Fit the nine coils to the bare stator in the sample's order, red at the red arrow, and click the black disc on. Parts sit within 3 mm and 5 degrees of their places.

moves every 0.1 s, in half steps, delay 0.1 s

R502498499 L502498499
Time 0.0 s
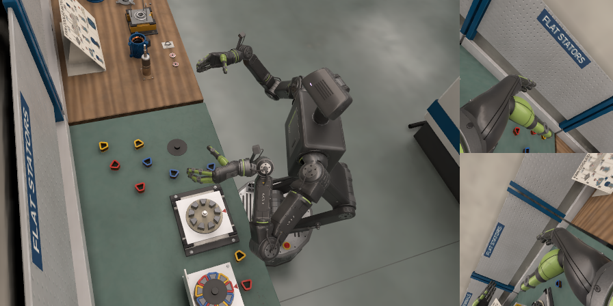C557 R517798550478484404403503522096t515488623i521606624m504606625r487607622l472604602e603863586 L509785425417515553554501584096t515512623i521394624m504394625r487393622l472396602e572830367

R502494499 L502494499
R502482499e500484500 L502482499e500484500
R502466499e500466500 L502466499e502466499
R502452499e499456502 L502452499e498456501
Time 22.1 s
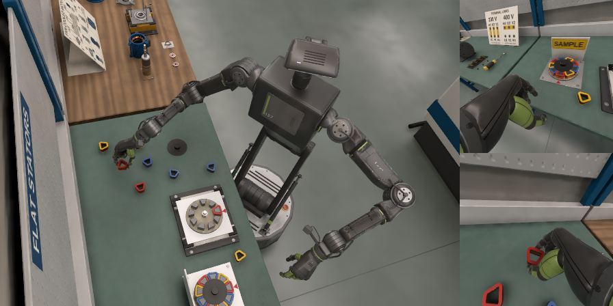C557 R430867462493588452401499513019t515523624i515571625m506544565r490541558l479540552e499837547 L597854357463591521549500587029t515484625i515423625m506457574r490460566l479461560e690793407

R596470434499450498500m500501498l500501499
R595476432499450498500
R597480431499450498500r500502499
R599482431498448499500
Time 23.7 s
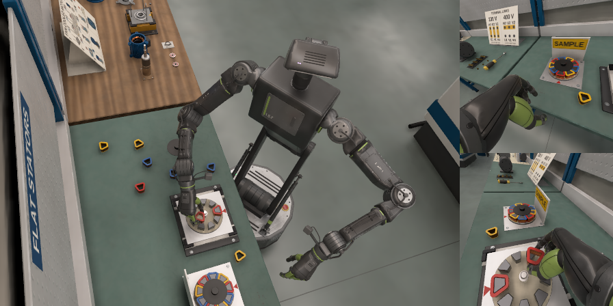C557 R515862405546588488475500403020t515523624i515571625m506545562r490543556l478541551e497836511 L597854357463591521549500587029t515484625i515423625m506457574r490460566l479461560e690793407

R512510492500494500500
R504502499
hold
hold
hold
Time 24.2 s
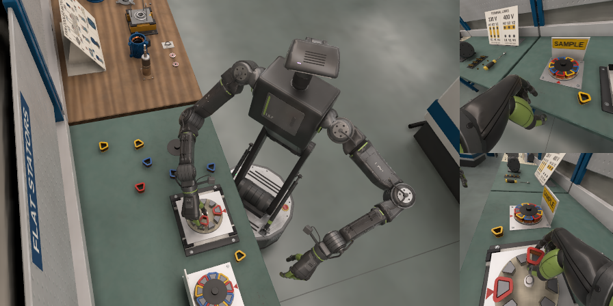C557 R517864403546588490479500402020t515523624i515571625m506545562r490543556l478541551e499836507 L597854357463591521549500587029t515484625i515423625m506457574r490460566l479461560e690793407

R499498502
hold
R497498505
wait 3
R500498500499498498500
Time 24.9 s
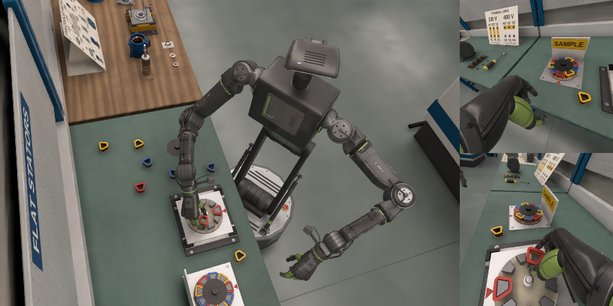C557 R517865403546588490479500402020t515523624i515571625m506545562r490543556l478541551e499836508 L597854357463591521549500587029t515484625i515423625m506457574r490460566l479461560e690793407

R497502497
R494502493498500499500
R494502493498500499500
R495502495
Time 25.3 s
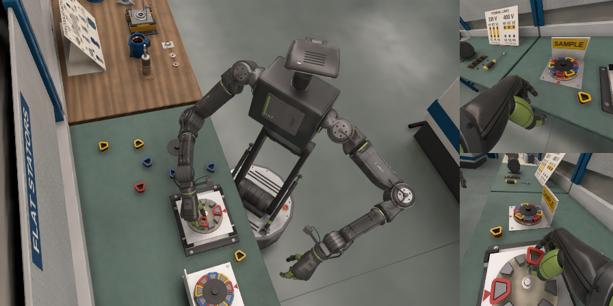C557 R516865402547587490480499402020t515523624i515571625m506545562r490543556l478541551e499836507 L597854357463591521549500587029t515484625i515423625m506457574r490460566l479461560e690793407

R495504495499500498500
R498506499
R501508502
R499510504
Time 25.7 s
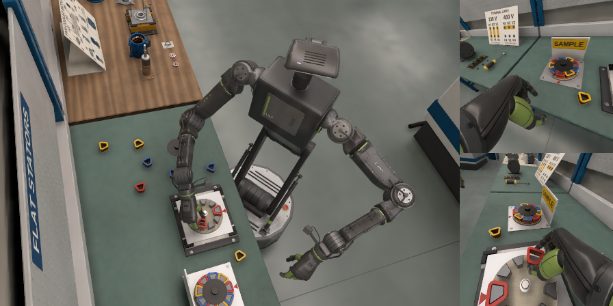C557 R516867401548587490480499402020t515523624i515571625m506545562r490543556l478541551e499836505 L597854357463591521549500587029t515484625i515423625m506457574r490460566l479461560e690793407

R499510504
R501508502
R501508502
R499510502
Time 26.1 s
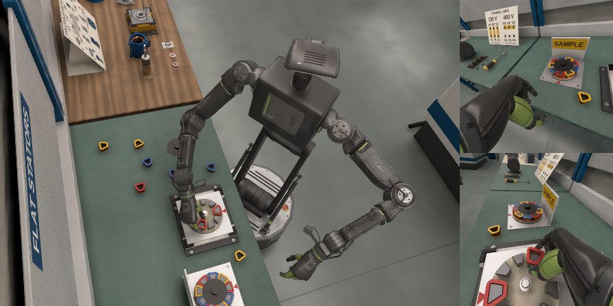C557 R516869401548587489480499402020t515523624i515571625m506545562r490543556l478541551e500837506 L597854357463591521549500587029t515484625i515423625m506457574r490460566l479461560e690793407

R501510502
R501508502
R501508504
R501508504
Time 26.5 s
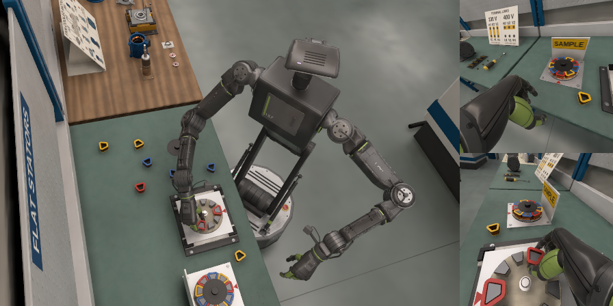C557 R516872401548587489480499402020t515523624i515571625m506545562r490543556l478541551e501837506 L597854357463591521549500587029t515484625i515423625m506457574r490460566l479461560e690793407

R501508502
R501508502
hold
hold
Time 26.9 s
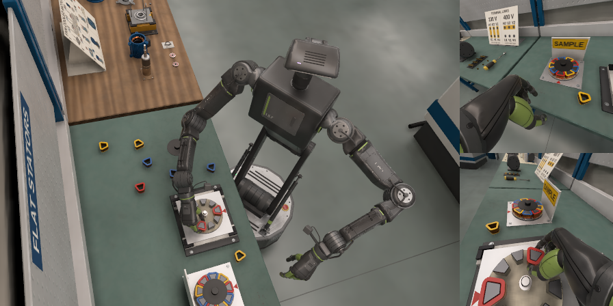C557 R516874401548587489480499402020t515523624i515571625m506545562r490543556l478541551e501838506 L597854357463591521549500587029t515484625i515423625m506457574r490460566l479461560e690793407

Rt501509498i502491498
Rt500502500i500498500
R501496502t500498500i500502500
R501492502t500496500i500504500
R499482502t500494500i500506500m500500501r500499501l500500501
R495470505m500499506r500498504l500500503
R475460523500506500500r500499503l500499503
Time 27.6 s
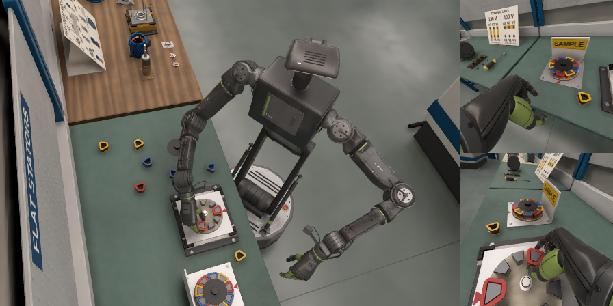C557 R516872401548587489480499402026t515519624i515575625m506545562r490543556l478541551e501837506 L597854357463591521549500587029t515484625i515423625m506457574r490460566l479461560e690793407

R452458543500512500500t500499500m500500506r500498506l501498506
R428466562500518500500m500500506r500499504l501499503
R413478576500522500500m500500506l500500503
R407488582500524500500r500500502l500500502
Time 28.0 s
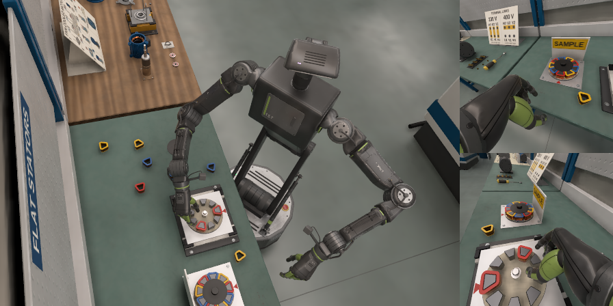C557 R506865409547587485472499404030t515516624i515578625m506544570r490540562l478540556e496836515 L597854357463591521549500587029t515484625i515423625m506457574r490460566l479461560e690793407

R406492580500524500500r500500502
R408494580500524500500r500500502
R406496580500524500500r500500502l501500501
R408498581502524499500r500500502
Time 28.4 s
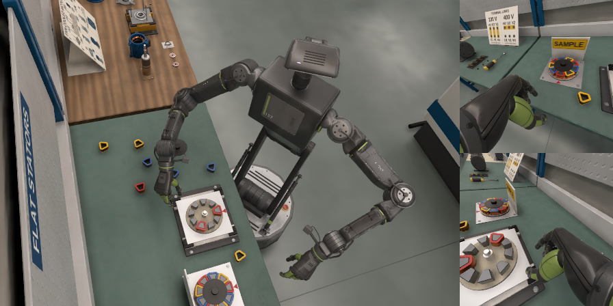C557 R485863426543587477454499411030t515516624i515578625m506544574r490540564l478540558e490832533 L597854357463591521549500587029t515484625i515423625m506457574r490460566l479461560e690793407

R407500582502524499500
R406502580500524500500l500499501
R408502580500524500500
R408504581500524500500
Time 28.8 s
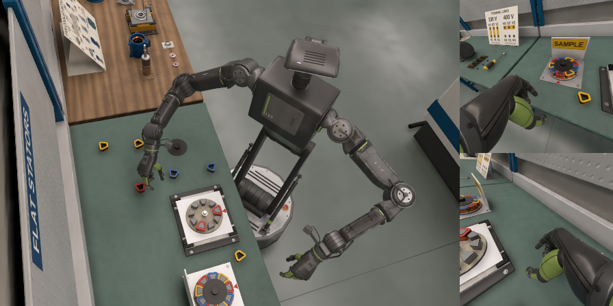C557 R464863443538587469439499421030t515516624i515578625m506544574r490540566l479539559e488825549 L597854357463591521549500587029t515484625i515423625m506457574r490460566l479461560e690793407

R408504581500524500500
R408506580502524501500
R408508580502526501500
R410508579500526500500
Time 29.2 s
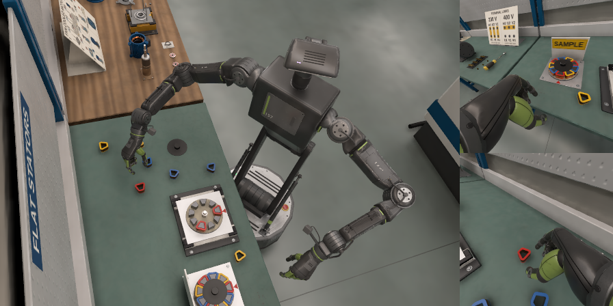C557 R443864460532587463425500434030t515516624i515578625m506544574r490540566l479539560e488819558 L597854357463591521549500587029t515484625i515423625m506457574r490460566l479461560e690793407

R410510579500524500500
R410512579502524501500
R410514579502524501500
R413518576501524502500
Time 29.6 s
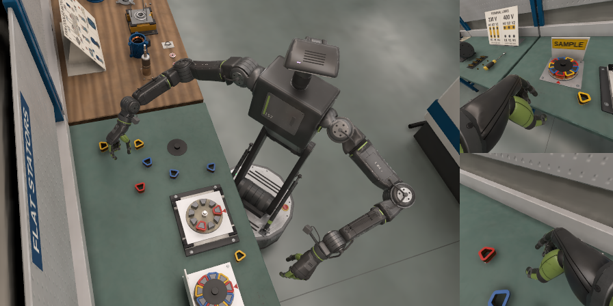C557 R422867477525587458414500449030t515516624i515578625m506544574r490540566l479539560e488817561 L597854357463591521549500587029t515484625i515423625m506457574r490460566l479461560e690793407

R420522572501522502500
R434526560502518501500
R448526546502516501500
R468524528500510500500
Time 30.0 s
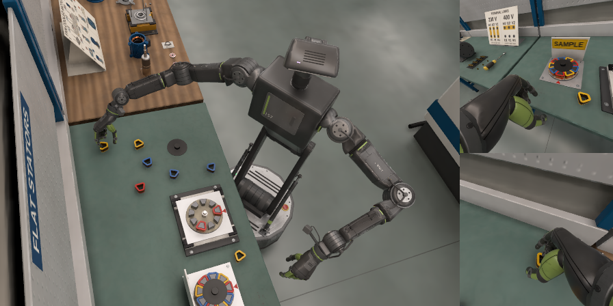C557 R404872493518588455407500464030t515516624i515578625m506544574r490540566l479539560e486818556 L597854357463591521549500587029t515484625i515423625m506457574r490460566l479461560e690793407

R487520512500504500500
hold
R502500501
R502498501
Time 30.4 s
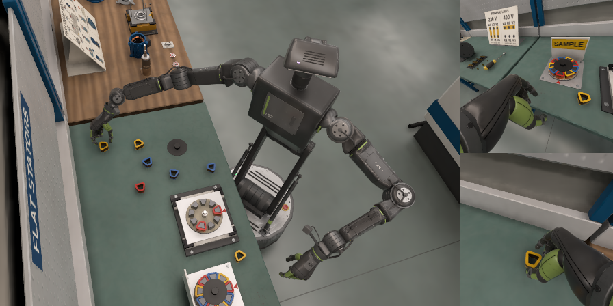C557 R399876496516587454405500468030t515516624i515578625m506544574r490540566l479539560e485820551 L597854357463591521549500587029t515484625i515423625m506457574r490460566l479461560e690793407

hold
hold
R501504498
R500514494501502502500
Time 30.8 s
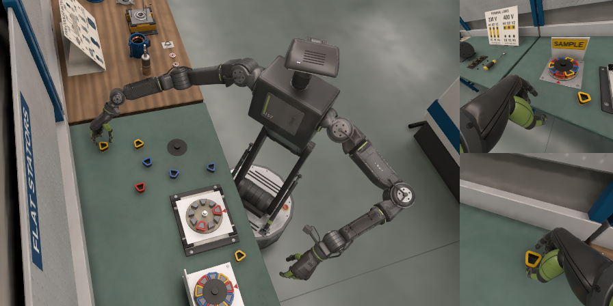C557 R399877497515588454405500468030t515516624i515578625m506544574r490540566l479539560e485820551 L597854357463591521549500587029t515484625i515423625m506457574r490460566l479461560e690793407

R501522496
R502524499
R502518501
R500508500t500506500i500494500
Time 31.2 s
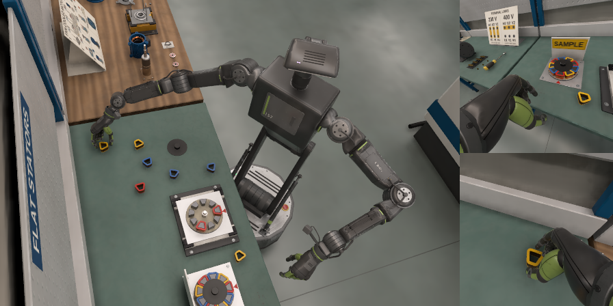C557 R399882496515588455405500469030t515516624i515578625m506544574r490540566l479539560e485821548 L597854357463591521549500587029t515484625i515423625m506457574r490460566l479461560e690793407

R501504502t500512500i500488500
R502504501t500512500i500488500
Rt500502499i500498499
Rt501505498i502494498m500500498r500500498l500501498
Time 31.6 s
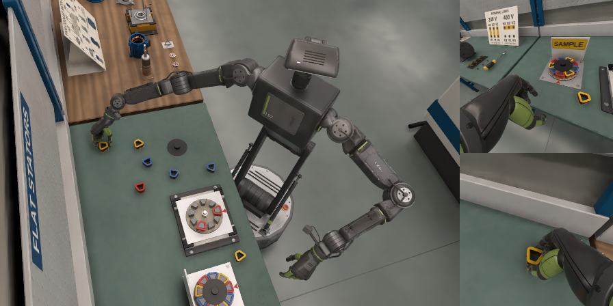C557 R399883496514588454405499469020t515522625i514571626m506544574r490540566l479539560e485822546 L597854357463591521549500587029t515484625i515423625m506457574r490460566l479461560e690793407

Rt501511497i502488497m500500497r500500497l501500497
Rt501512497i502487497
Rt500514497i501486497m500500497r500500497l501501497
Rt501514497m500500497r500500497l501501497
R504496499m500500497
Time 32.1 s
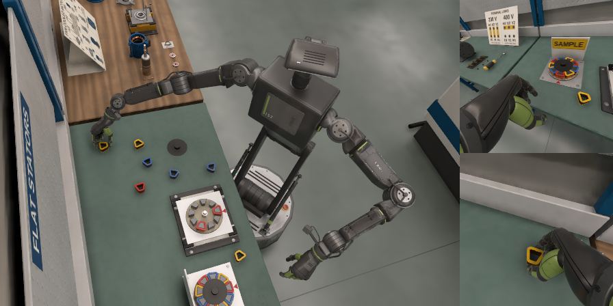C557 R399883496514588455405500469019t515523624i515570625m506544570r490540563l479540556e485822546 L597854357463591521549500587029t515484625i515423625m506457574r490460566l479461560e690793407

Rm500500497r500500497l500500498
hold
R502498501m500500497r500501497l500500498
hold
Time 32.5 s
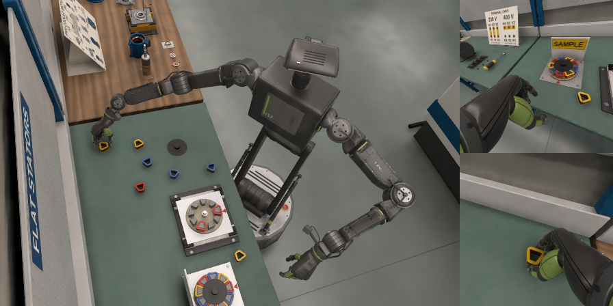C557 R399883495514588455405500469019t515523624i515570625m506544567r490540559l479540554e485822546 L597854357463591521549500587029t515484625i515423625m506457574r490460566l479461560e690793407

Rm500500497r500501498l500501498
R502490501
R502478501
R509458495500502500500m500501499r499501499l500501499
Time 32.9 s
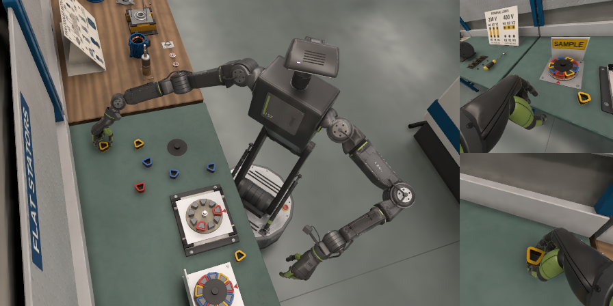C557 R399882495514588455405500469019t515523624i515570625m506544564r490541557l478541552e485822547 L597854357463591521549500587029t515484625i515423625m506457574r490460566l479461560e690793407

R526438482e505472563
R549430466500504500500e506460575 Le497494497
R572436447500508500500r500501499e509458568
R589448434498508501500
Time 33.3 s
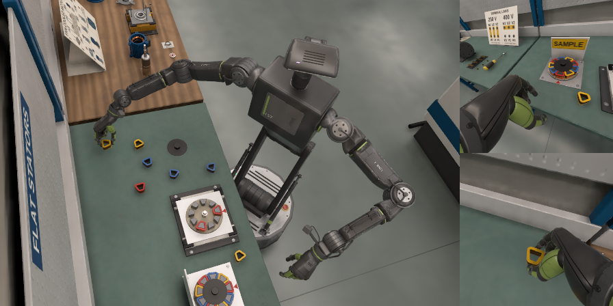C557 R407870490513588455404500472020t515523624i515570625m506545563r490542556l478542551e486817559 L597854357463591521549500587029t515484625i515423625m506457574r490460566l479461560e690793407

R596460428498508499500
R598466425498508499500
R596472428498510499500
R594478428499510498500
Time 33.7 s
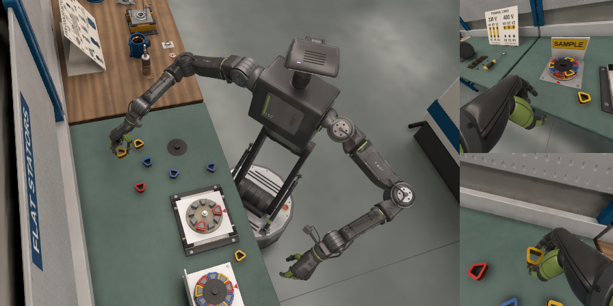C557 R428862474510588454403499478020t515523624i515570625m506545563r490543556l478542551e489813567 L597854357463591521549500587029t515484625i515423625m506457574r490460566l479461560e690792407

R596480428500508500500
R598484427500508500500
R596488428498510501500
R596490428498508501500
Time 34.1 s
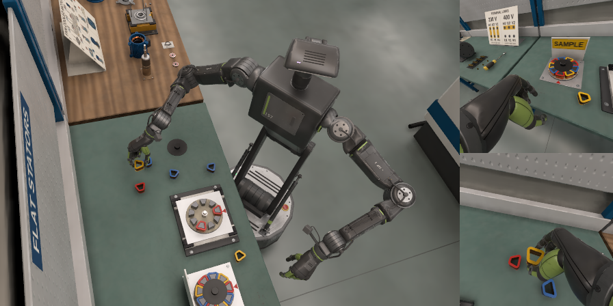C557 R449859458507588453401500485020t515523624i515570625m506545563r490543556l478542551e493825560 L597854357463591521549500587029t515484625i515423625m506457574r490460566l479461560e690792407

R598492427500508500500
R598496427500508500500
R599498429499508498500e534546412
R599500429499508498500e537540409
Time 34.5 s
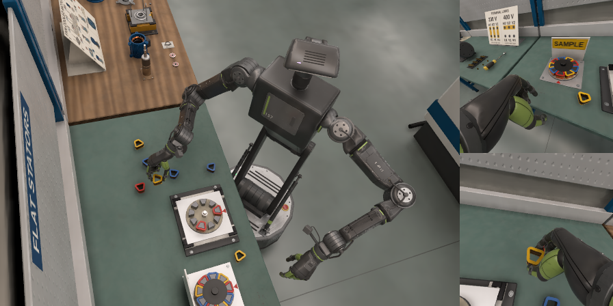C557 R470858442503588452400499492020t515523624i515570625m506545563r490543556l478542551e500839543 L597854357463591521549500587029t515484625i515423625m506457574r490460566l479461560e690792407

R596502428500508500500e545536407
R595506430500508500500e551530407
R593508433500508500500e554524412
R583510440500508500500e551516423
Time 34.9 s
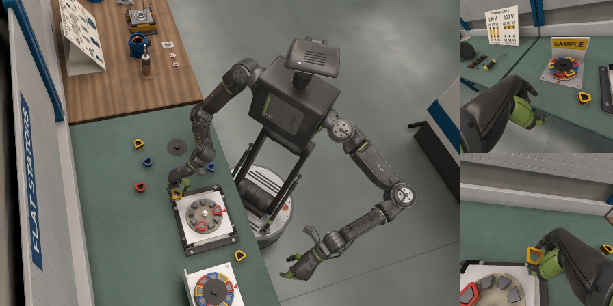C557 R491859426500588452400500499020t515523624i515570625m506545563r490543556l478542551e509847523 L597854357463591521549500587029t515484625i515423625m506457574r490460566l479461560e690792407

R570514452500506500500e545510440
R549516468500504500500e534506459
R528514482e521504480
R512508492e510502491
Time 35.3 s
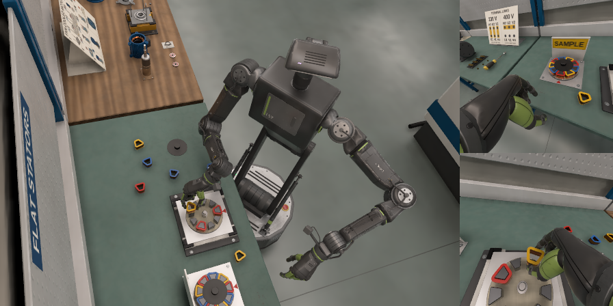C557 R505863416498588452400499503020t515523624i515570625m506545563r490543556l478542551e519850510 L597854357463591521549500587029t515484625i515423625m506457574r490460566l479461560e690792407

Re503500497
hold
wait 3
R499498504
R497500505500502500500
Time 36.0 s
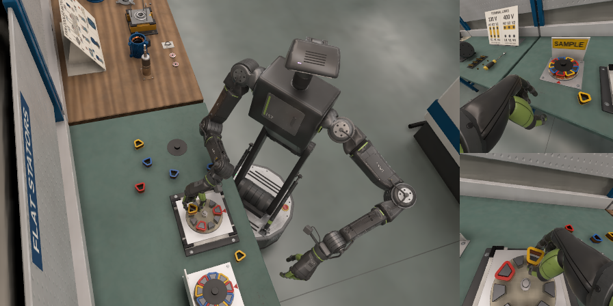C557 R506864415498588452400500503020t515523624i515570625m506545563r490543556l478542551e521850509 L597854357463591521549500587029t515484625i515423625m506457574r490460566l479461560e690792407

hold
hold
hold
R499500502498500501500
R499504502496498501500
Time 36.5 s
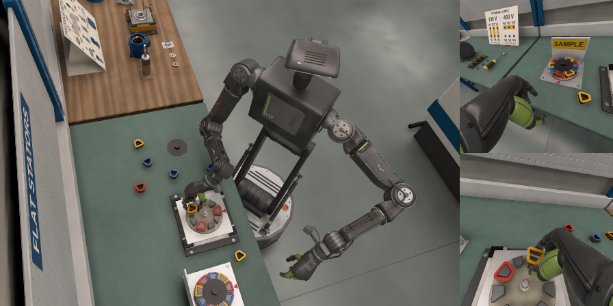C557 R506864415498588452400499504020t515523624i515570625m506545563r490543556l478542551e521850509 L597854357463591521549500587029t515484625i515423625m506457574r490460566l479461560e690792407

R497508503
R497508503498498501500
R499510502
R499510502498500501500
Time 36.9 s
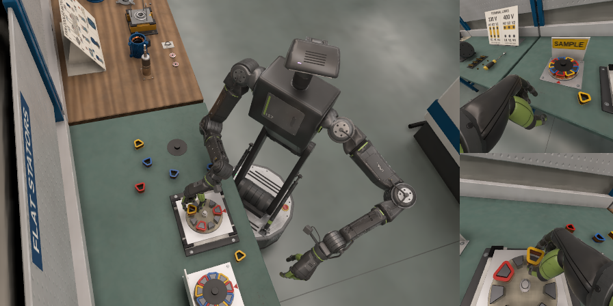C557 R505866415498587451400499503020t515523624i515570625m506545563r490543556l478542551e521850510 L597854357463591521549500587029t515484625i515423625m506457574r490460566l479461560e690792407

R501508502
R501508504
R499510502
R499510502
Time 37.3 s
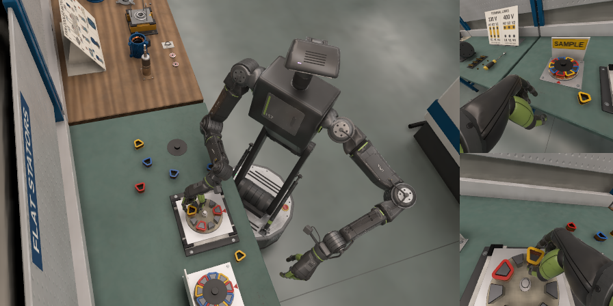C557 R505869415498587450400499503020t515523624i515570625m506545563r490543556l478542551e521851512 L597854357463591521549500587029t515484625i515423625m506457574r490460566l479461560e690792407

R499508502
R499508502
R499508502
R501508502
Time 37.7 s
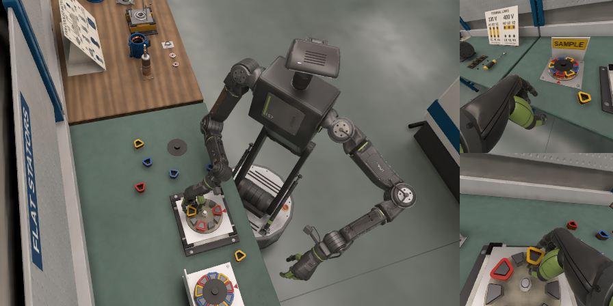C557 R505871415498587450400499503020t515523624i515570625m506545563r490543556l478542551e522851512 L597854357463591521549500587029t515484625i515423625m506457574r490460566l479461560e690792407

R501510502
R501510502
R499508502
R499504502
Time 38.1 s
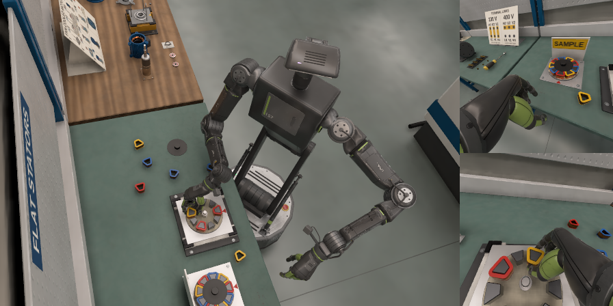C557 R505874415498587450400499503020t515523624i515570625m506545563r490543556l478542551e522851513 L597854357463591521549500587029t515484625i515423625m506457574r490460566l479461560e690792407

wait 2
Rt500507499i501493499
R499496502t499500500i500499500
R499494502t500498500i500502500
R501492502t500496500i500504500
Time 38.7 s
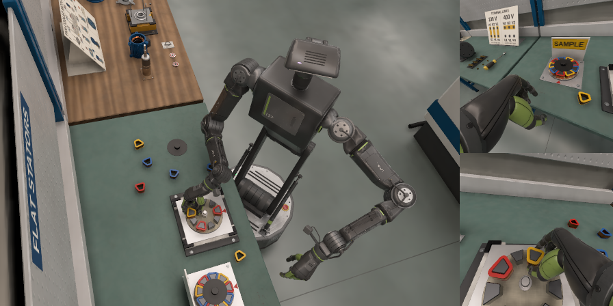C557 R505874415498587450400499503021t515522624i515571625m506545563r490543556l478542551e522851513 L597854357463591521549500587029t515484625i515423625m506457574r490460566l479461560e690792407

R501480502t500496500i500504500e492496492
R498468507500502500500
R482458526500510500500i500502500m500499505r500498503l500499501
R463454546500520500500i500502500m500500506r500498506l501498505
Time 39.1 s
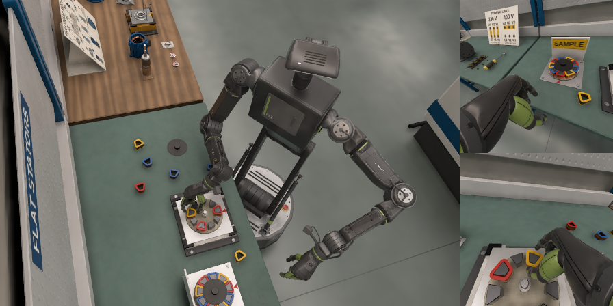C557 R504869416497587450400499504027t515518624i514575625m506545563r490543556l478542551e521851512 L597854357463591521549500587029t515484625i515423625m506457574r490460566l479461560e690792407

R443464570502530499500t500499500m500500506r500498506l500499504
R429480588502538499500m500500506r500500503l500499503e485500535
R425492596500542500500m500499505r500500502l501498503e483498542
R423496596500542500500m500499504r500500502l501498503e487498543
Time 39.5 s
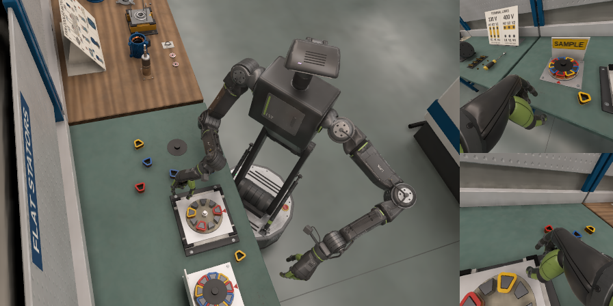C557 R491863432485587453404499528029t515517624i514577625m506544571r490540562l478540555e518851518 L597854357463591521549500587029t515484625i515423625m506457574r490460566l479461560e690792407

R425502596502542499500r500499503e492498540
R425508596502544499500r500500502e492498538
R424512594502544499500r500500502l500501501e493498535
R424516592502542499500e493496535
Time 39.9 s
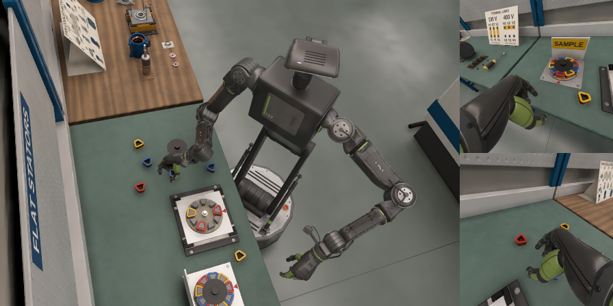C557 R473864453472587460418500558029t515517624i514577625m506543574r490540565l479538558e516851528 L597854357463591521549500587029t515484625i515423625m506457574r490460566l479461560e690792407

R426522591502540499500l500501501e495496533
R430528586502538499500r500500501l500500501e497496528
R445534569502532499500e499498519
R459536553502524499500
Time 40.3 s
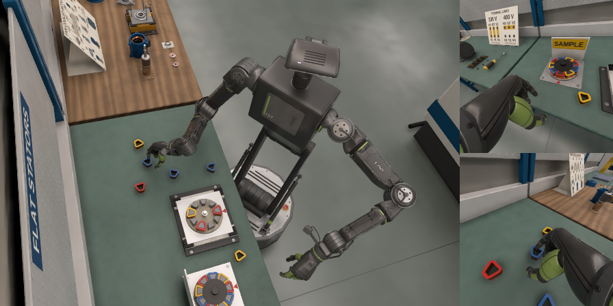C557 R457870472463588471439500579029t515517624i514577625m506543574r490540566l478539559e515850535 L597854357463591521549500587029t515484625i515423625m506457574r490460566l479461560e690792407

R474530534500514500500
R488522516500506500500
R498512507
hold
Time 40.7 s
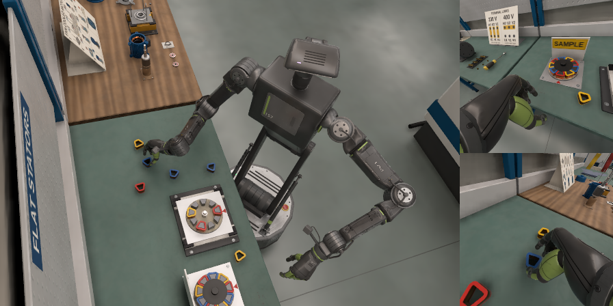C557 R452876478461588475446500584029t515517624i514577625m506543574r490540566l478539559e516850537 L597854357463591521549500587029t515484625i515423625m506457574r490460566l479461560e690792407

hold
hold
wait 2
R499508502498502501500
R499520502
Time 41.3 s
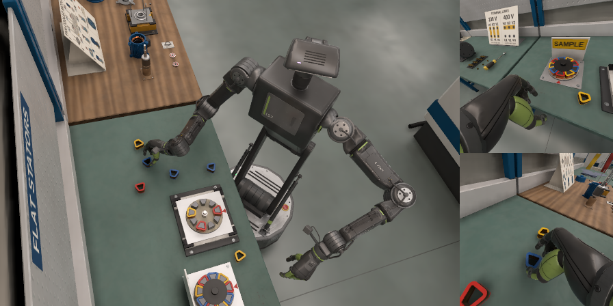C557 R452877478460588475446500584029t515517624i514577625m506543574r490540566l478539559e516850537 L597854357463591521549500587029t515484625i515423625m506457574r490460566l479461560e690792407

R499528502
R499532502
R501524502
R501514502t500506500i500494500
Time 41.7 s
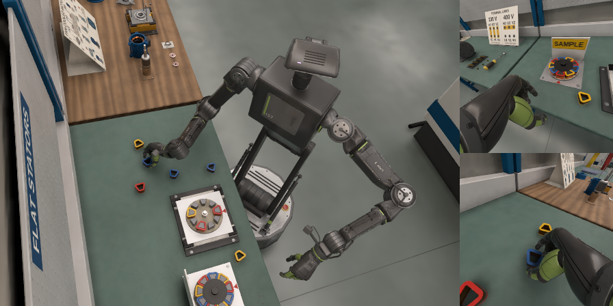C557 R452883478460588475447500585029t515517624i514577625m506543574r490540566l478539559e518851537 L597854357463591521549500587029t515484625i515423625m506457574r490460566l479461560e690792407

R501508504t500512500i500488500
R501506504i500488500
R501502502t501501500i501498500
Rt501505498i502494498m500500498r500500498l501501498
